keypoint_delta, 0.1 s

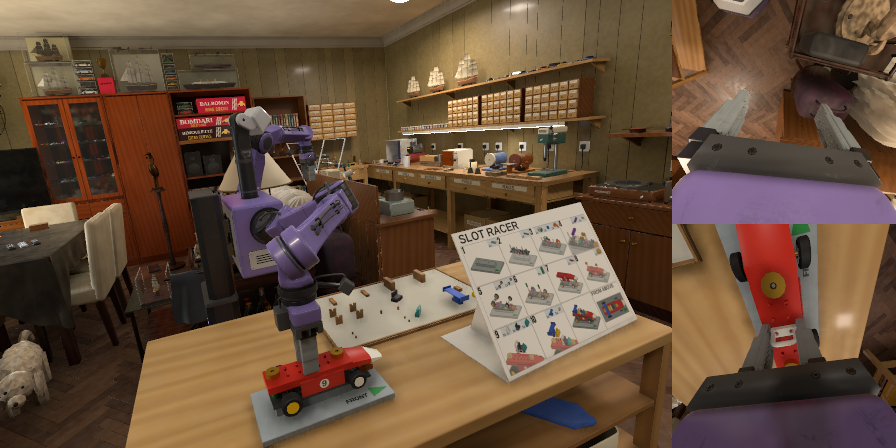R -90 400 592, 1 100 -1, 37 -1 -93, 33. L -156 205 1832, 0 100 0, -40 0 92, 94. Base. Camera 492, -2 24 97, 100 9 0

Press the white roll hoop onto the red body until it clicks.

R500498499503500491494501513 L500500500 B500500500
